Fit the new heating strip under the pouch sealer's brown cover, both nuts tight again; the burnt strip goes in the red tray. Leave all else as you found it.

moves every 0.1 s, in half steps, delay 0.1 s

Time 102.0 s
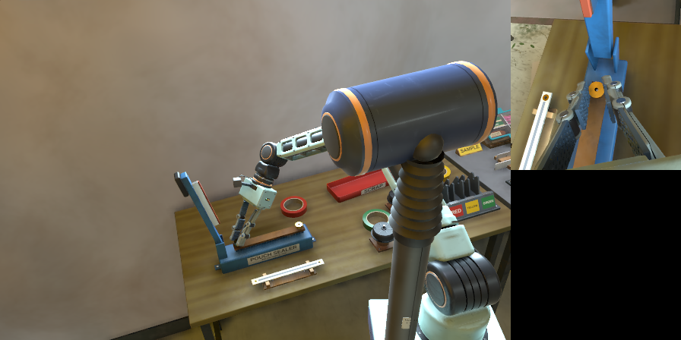C534 R457713473450577460438500578021e560626455

R500498502500474500500
R500498500500482502500
R500498500
R500498500500498500500
hold
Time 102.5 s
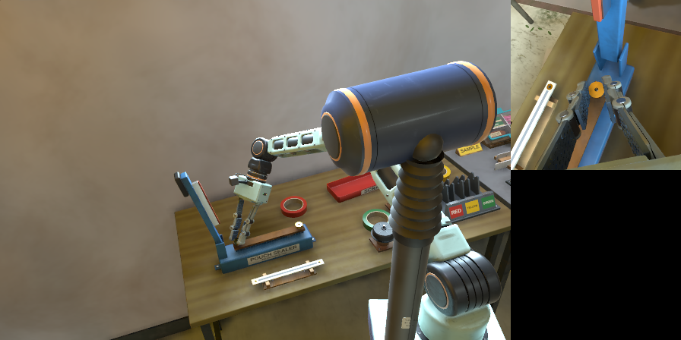C534 R457712473458576450424500564021e554633457

hold
R499486498500502500500
R498472491500508500500
R496474466500526500500
R494490443500546500500
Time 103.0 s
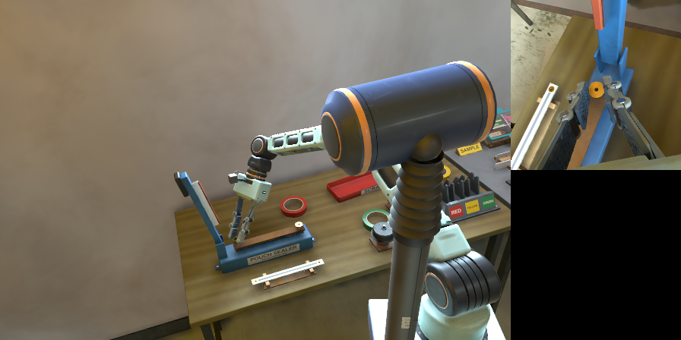C534 R457709472457576451425500566021e554631456

R494498424502562500500
R494504418500570500500
R493520420500570498500
R495538431500566498500
R498564452500556500500
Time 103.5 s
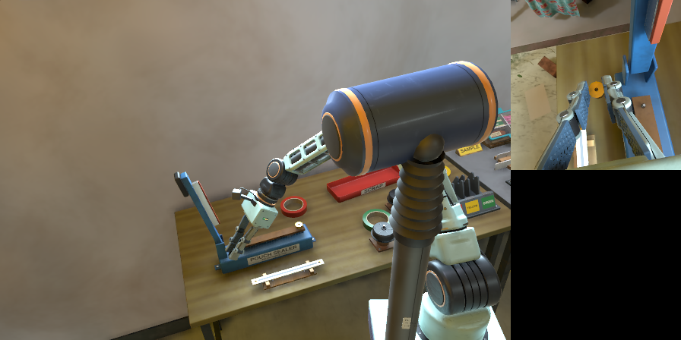C534 R454710453438576481472500596021e565606440

R500582475500542500500
R499580489500528500500
R500564494500518500500
R501544496500510500500
R500528498
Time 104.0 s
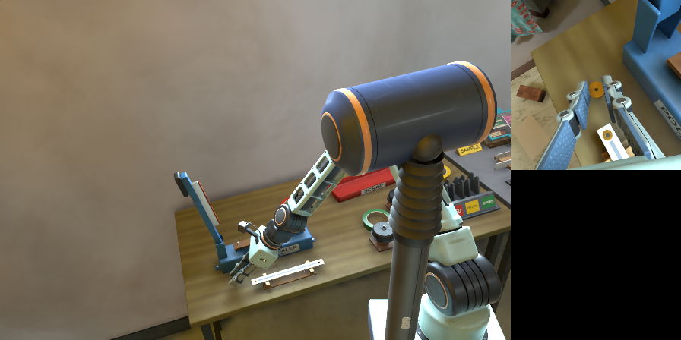C534 R454730445436576505509501600021e558612444

R498514500
hold
hold
hold
hold
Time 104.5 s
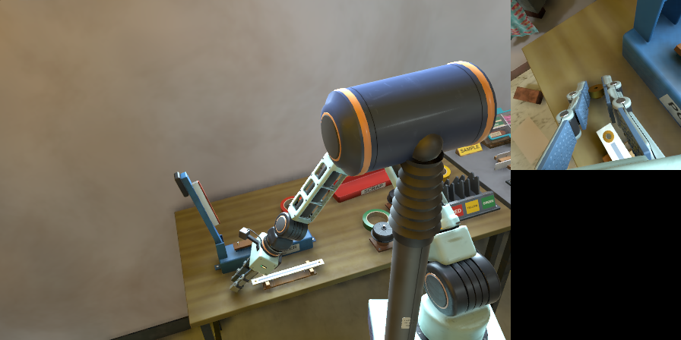C534 R454733445436576506509501600021e557613445

hold
R500500500500500500515
hold
hold
hold
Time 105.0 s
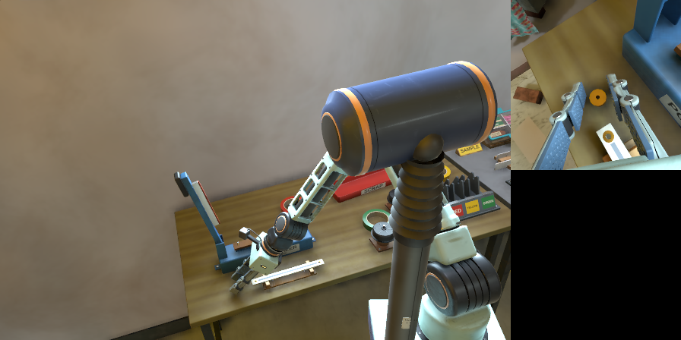C534 R454732445436576506509501600036e557613445

R502490500
R502472500
R507448504
R520424509
R533410515
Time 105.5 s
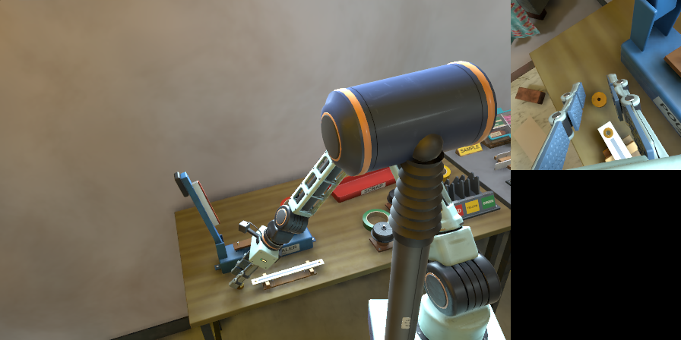C534 R455724446436576505509501600036e559608441

R541410518500502500500
R552424530500504500500
R568450542500508500500
R580476553498510500500e566486484
R582494558498512500500e565496498
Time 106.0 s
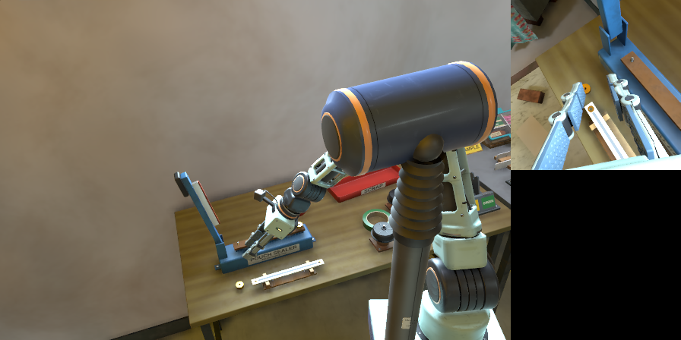C534 R470705454436576509514500599036e574593424

R585502563500514500500e564502501
R584504560500514500500e560504500
R584504560500514500500e554504499
R586504561500514500500e550504496
R583504562500514500500e547504495
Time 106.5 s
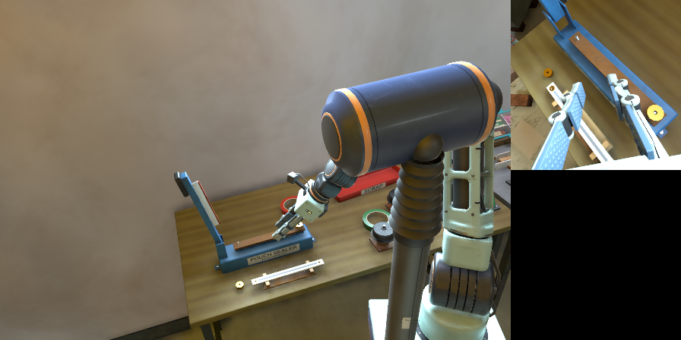C534 R495705472438576517527500596036e593593423

R578506559500514498500e540506498
R558516548500510498500e529512507
R526530529500506500500e514520526
R502538515e502522533
R492534506e496518532
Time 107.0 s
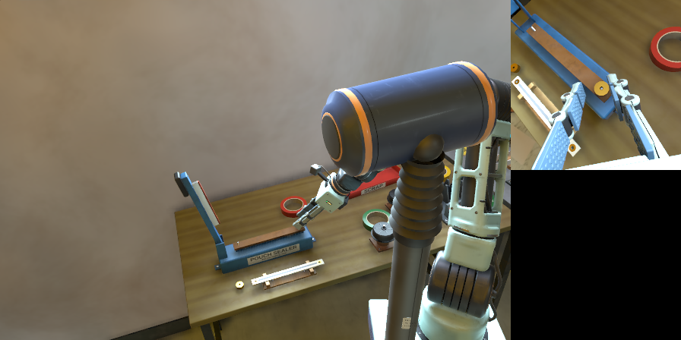C534 R508710483439576522535501594036e601596426

R493522502e495514521
R496510501e496506509
Re498500501
hold
hold
hold
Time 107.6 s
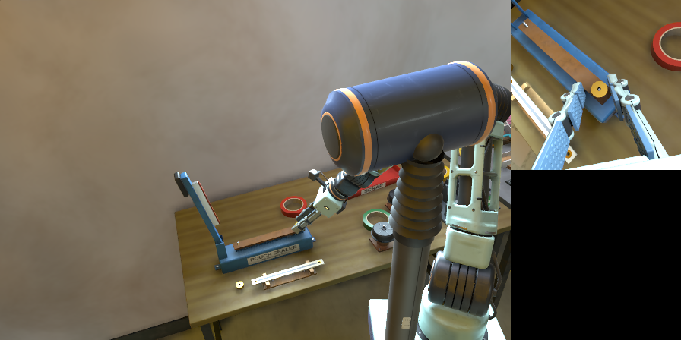C534 R506714484439576522535500594036e600599431

hold
hold
R500500498
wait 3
R501500504
R502500509500500498500
hold
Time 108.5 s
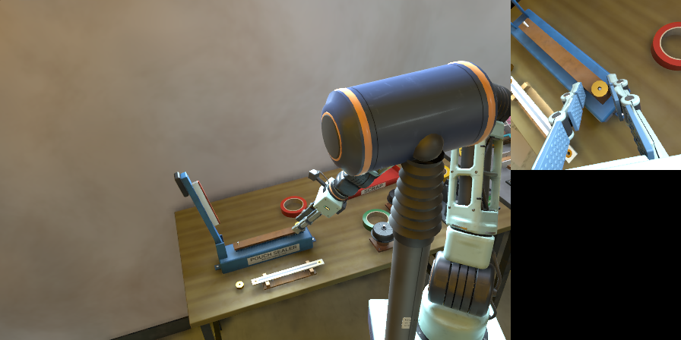C534 R507714484439576522535500594036e599599431

hold
hold
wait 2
R500500500500500500477
hold
hold
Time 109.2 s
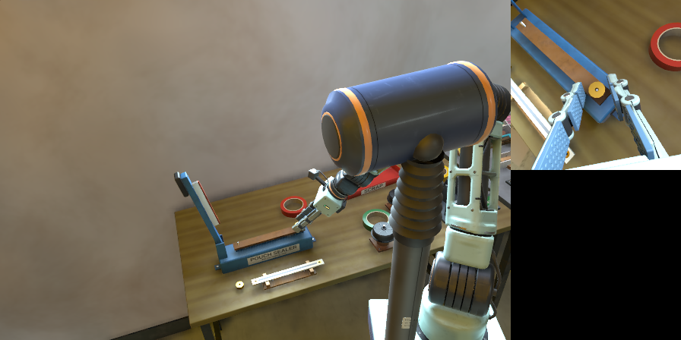C534 R507714484440577522535500594032e599599431

hold
hold
hold
hold
hold
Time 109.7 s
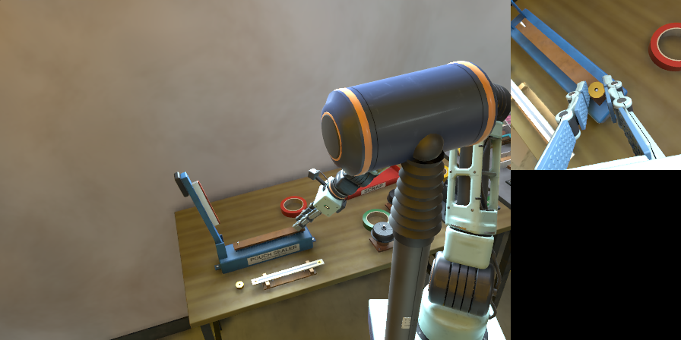C534 R507714485440577523535500594022e599599431

R500500500500496500500
R500500500498486500500
R500500500498468501500e519522521
R500500502500450502500
R500498502500438502500
